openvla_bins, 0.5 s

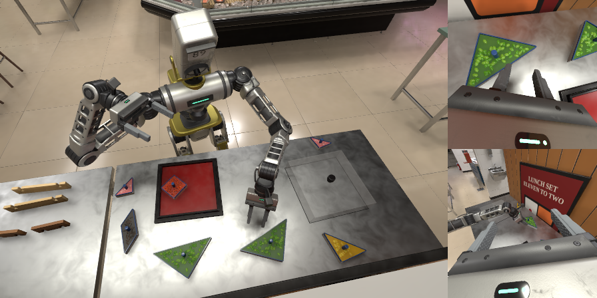R -191 -70 637, 88 48 -4, -37 62 -69, 110. L 122 275 825, -16 95 27, -96 -21 16, 44. Base. Camera 1782, -1 -58 -81

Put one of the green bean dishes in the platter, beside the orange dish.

128 128 128 128 128 128 255 172 148 116 127 113 107 102 128 128 128
